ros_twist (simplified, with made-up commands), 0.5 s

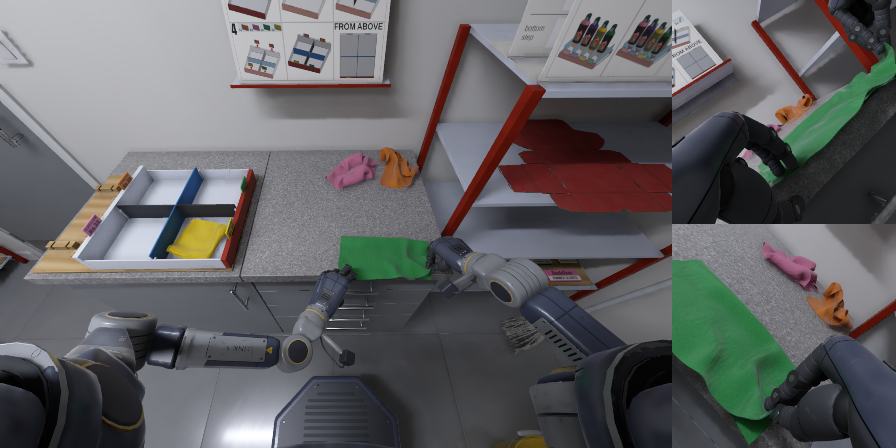R 428 -255 47, 16 5 -99, 94 30 17, 0, tips 14 42 125, 24 45 124, 7 47 126, -10 43 56, -22 42 51. L 398 -32 0, 60 -32 -73, -64 35 -68, 25, tips 15 -26 124, 24 -66 126, 6 -67 126, -9 -40 66, -21 -39 60. Base. Head 0 52. Camera 107 -1 633, 61 0 -79, 0 -100 0

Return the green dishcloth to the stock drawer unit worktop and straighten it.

right_twist: {linear: {x: 0.000, y: 0.000, z: 0.000}, angular: {x: 0.00, y: 0.00, z: 0.00}}
right_gripper: {position: 0.000}
right_thumb: {thumb_x: 0.000, thumb_y: 0.000, thumb_z: 0.000}
right_index: {index_x: 0.000, index_y: 0.000, index_z: 0.000}
right_middle: {middle_x: 0.000, middle_y: 0.000, middle_z: 0.000}
right_ring: {ring_x: 0.000, ring_y: 0.000, ring_z: 0.000}
right_little: {little_x: 0.000, little_y: 0.000, little_z: 0.000}
left_twist: {linear: {x: 0.007, y: -0.005, z: 0.010}, angular: {x: 0.00, y: 0.00, z: 0.00}}
left_gripper: {position: 0.006}
left_thumb: {thumb_x: 0.000, thumb_y: -0.009, thumb_z: 0.000}
left_index: {index_x: 0.000, index_y: 0.016, index_z: 0.000}
left_middle: {middle_x: 0.000, middle_y: 0.014, middle_z: 0.001}
left_ring: {ring_x: 0.000, ring_y: 0.000, ring_z: 0.000}
left_little: {little_x: 0.000, little_y: 0.000, little_z: 0.000}
cmd_vel: {linear: {x: 0.000, y: 0.000}, angular: {z: 0.000}}
head: {pan: 0.00, tilt: 0.00}
